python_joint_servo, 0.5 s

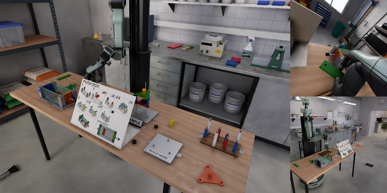R joints -54 -3 116 -36 -95 60, 420 268 143, 4 0 -100, 96 -26 4, 14, tips 23 33 129, 23 79 130, 8 54 76, -14 52 68. Torso joints 822. Base. Camera 735 1510 734, -46 -74 -49, -86 52 2
arm.servo_j([-0.937, -0.044, 2.017, -0.631, -1.656, 1.050])
arm.gripper.move(0.014)
arm.move_thumb(0.023, 0.033, 0.129)
arm.move_index(0.023, 0.079, 0.130)
arm.move_middle(0.008, 0.054, 0.076)
arm.move_ring(-0.014, 0.052, 0.068)
torso.move(0.822)
base.move(0.000, 0.000, 0.000)

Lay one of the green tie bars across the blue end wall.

arm.servo_j([-0.707, 0.034, 1.954, -0.619, -1.661, 1.031])
arm.gripper.move(0.000)
arm.move_thumb(0.022, 0.038, 0.127)
arm.move_index(0.024, 0.071, 0.127)
arm.move_ring(-0.014, 0.052, 0.067)
base.move(0.000, 0.000, -0.001)
